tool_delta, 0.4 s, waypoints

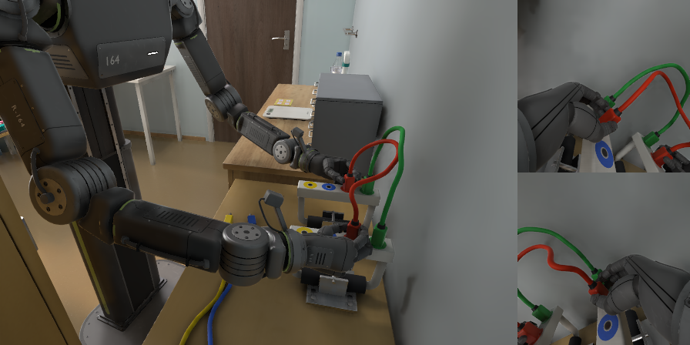R 162 336 397, 59 23 77, 80 -1 -60, 13, tips 17 28 104, 22 54 106, 6 54 105, -9 36 47, -19 35 43. L 199 339 572, 10 6 -99, -99 1 -10, 13, tips 17 -28 103, 21 -54 106, 7 -54 105, -8 -36 47, -18 -35 43. Base. Camera 1246, 0 49 87, 100 0 0

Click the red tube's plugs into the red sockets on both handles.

R501501500501499501487t500531484i495481493m499482491r500500500l500500500 L500500500499499499487t500470484i496520491m497517492r500500500l500501501 B500500500
